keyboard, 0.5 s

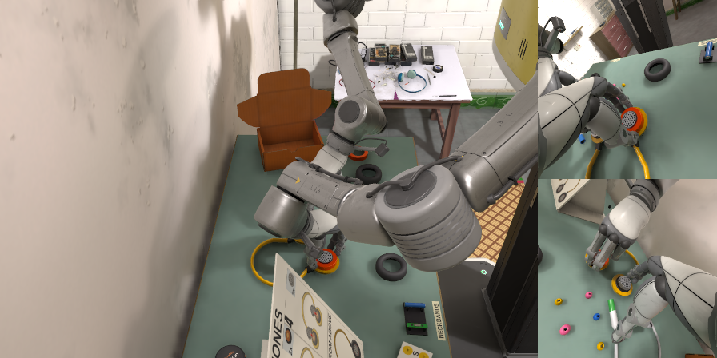R 70 838 828, -4 100 -2, -79 -4 -62, 104, tips 9 -10 133, 25 112 135, 6 110 136, -11 44 71. L 68 859 703, 0 100 1, -73 0 -68, 47, tips 13 -18 134, 26 -81 136, 6 -81 135, -11 -46 60. Camera 887, -4 67 75, 100 6 0

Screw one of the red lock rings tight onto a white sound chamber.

R> d45 r12 w93 i1 q8 l1 x20 thumb 2 13 0 index 0 -13 1 middle 0 -10 0 L> r6 z10 thumb -1 7 0 index 0 -7 -1 middle 1 -7 0
